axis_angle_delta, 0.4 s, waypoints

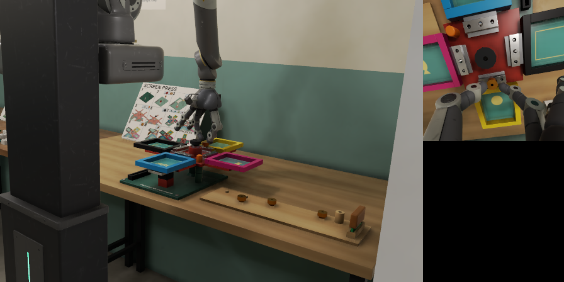R 599 116 940, 0 0 -100, 17 98 0, 24, tips 0 -25 176, 30 125 156, 0 22 178, -30 125 157. Base. Camera -595 -775 1267, 79 57 -22, 59 -80 5

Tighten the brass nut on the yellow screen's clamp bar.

position: -0.2 -0.1 -0.1; rotation: 0.00 0.00 1.00 53.7; gripper: 2.4; thumb: 0.0 0.0 0.0; index: 0.0 0.1 0.0; middle: 0.0 0.0 0.0; ring: 0.0 0.0 0.0
